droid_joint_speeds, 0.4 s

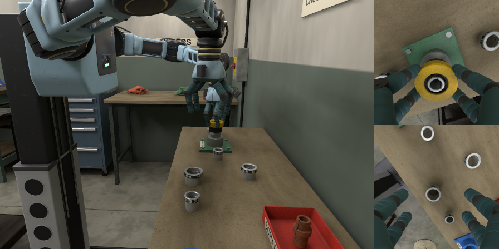R joints 109 41 -105 114 101 -82 104, 419 -120 203, 1 0 -100, 83 -56 0, 75, tips 19 -46 131, 19 46 131, -19 45 131, -19 -45 131. L joints 83 35 -94 98 -97 83 -54, 473 113 103, 1 0 -100, -46 -89 0, 40, tips 19 28 130, 19 -29 131, -19 -29 131, -19 28 130. Torso joints 787. Base. Camera 345 -790 351, 2 96 -27, 100 -2 0

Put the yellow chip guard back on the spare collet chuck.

[0.00, 0.00, 0.00, 0.00, 0.00, 0.00, 0.00, 0.32, 0.000, 0.000, 0.000, 0.000, 0.000, 0.000, 0.000, 0.000, 0.000, 0.000, 0.000, 0.000, 0.01, 0.00, 0.01, 0.01, 0.02, 0.02, 0.04, 0.48, 0.003, 0.092, 0.021, -0.005, -0.130, 0.046, -0.005, -0.128, 0.046, -0.005, 0.126, 0.043, 0.000, 0.000, 0.000, 0.000]
